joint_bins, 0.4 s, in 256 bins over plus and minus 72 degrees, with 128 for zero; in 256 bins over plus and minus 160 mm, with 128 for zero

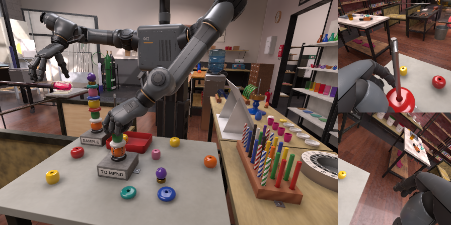R joints 49 87 -43 111 -109 63 -138, 552 -250 308, 0 0 -100, 100 0 0, 96, tips 17 -13 122, 29 106 123, 6 107 125, -18 107 121. L joints 99 59 -134 103 64 7 79, 588 109 163, -22 -45 -87, -94 35 6, 33, tips 17 -12 123, 26 -79 125, 6 -44 73, -13 -40 65. Torso joints 789. Camera 1005 491 401, -86 -40 -31, -43 90 3

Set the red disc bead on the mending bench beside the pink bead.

128 128 128 128 128 128 128 255 128 128 128 128 128 128 128 128 128 128 128 128 134 128 123 130 128 130 131 44 129 121 127 127 134 127 128 128 126 128 128 126 128
